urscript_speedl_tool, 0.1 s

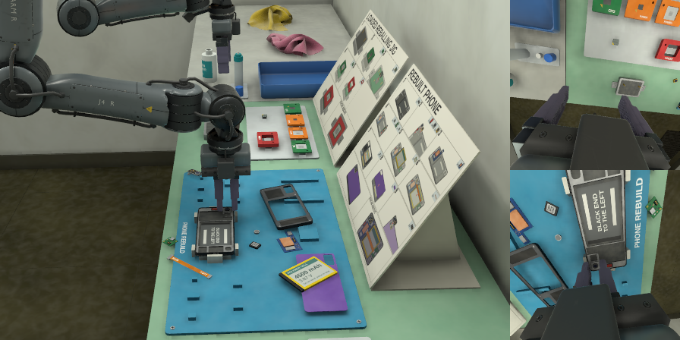R -62 670 1133, 0 100 0, -100 0 -5, 18. L -87 560 1683, 2 100 -2, -1 -2 -100, 94. Base. Camera 706, 0 47 88, 100 1 0

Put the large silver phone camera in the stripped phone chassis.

speedl(in_tool([-0.166, -0.021, -0.026, 0.00, 0.00, -0.30]), a=5) # right
rq_move(205) # right
speedl(in_tool([0.000, 0.000, 0.000, 0.00, 0.00, 0.00]), a=5) # left
rq_move(0) # left
set_base([0.000, 0.000, 0.00])
